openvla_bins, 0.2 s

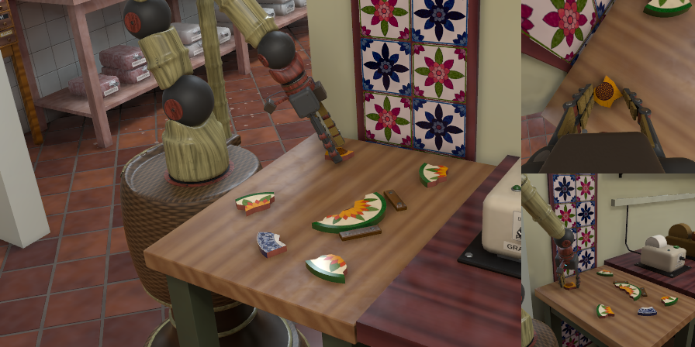R 172 -61 1695, 50 75 43, -2 51 -86, 61. Camera 740, -11 -89 -44

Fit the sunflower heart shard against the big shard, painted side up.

128 128 128 128 128 128 108
